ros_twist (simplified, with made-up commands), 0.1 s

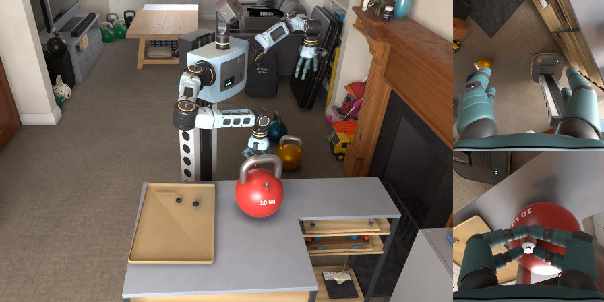R 424 -236 189, 0 0 -100, 98 20 0, 0, tips 19 -6 109, 19 7 108, -19 13 109, -19 -14 109. L 367 272 426, 0 0 -100, 0 -100 0, 112, tips 19 66 131, 19 -66 131, -19 -66 131, -19 66 131. Base. Camera 1112 -1416 1158, -49 67 -56, 80 60 2

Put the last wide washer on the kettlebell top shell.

right_twist: {linear: {x: 0.000, y: 0.001, z: -0.020}, angular: {x: 0.00, y: 0.00, z: 0.00}}
right_gripper: {position: 0.000}
right_thumb: {thumb_x: 0.000, thumb_y: 0.000, thumb_z: 0.000}
right_index: {index_x: 0.000, index_y: 0.000, index_z: 0.000}
right_middle: {middle_x: 0.000, middle_y: 0.000, middle_z: 0.000}
right_ring: {ring_x: 0.000, ring_y: 0.000, ring_z: 0.000}
left_twist: {linear: {x: 0.000, y: 0.000, z: 0.000}, angular: {x: 0.00, y: 0.00, z: 0.00}}
left_gripper: {position: 0.112}
left_thumb: {thumb_x: 0.000, thumb_y: 0.000, thumb_z: 0.000}
left_index: {index_x: 0.000, index_y: 0.000, index_z: 0.000}
left_middle: {middle_x: 0.000, middle_y: 0.000, middle_z: 0.000}
left_ring: {ring_x: 0.000, ring_y: 0.000, ring_z: 0.000}
cmd_vel: {linear: {x: 0.000, y: 0.000}, angular: {z: 0.00}}
